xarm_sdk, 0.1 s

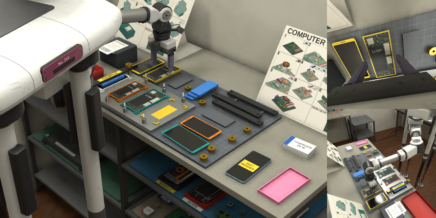R 878 67 906, 0 0 -100, -28 -96 0, 80. Base. Camera -774 -891 1929, 73 42 -54, 49 -87 -2
arm.set_servo_cartesian([878.4, 66.8, 905.6, -180.0, 0.0, -16.3])
arm.set_gripper_position(616)
base.move(0.0, 0.0, 0.0)

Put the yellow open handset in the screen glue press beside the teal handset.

arm.set_servo_cartesian([878.0, 66.6, 903.5, -180.0, -0.1, -16.3])
base.move(-0.1, 0.1, 0.0)
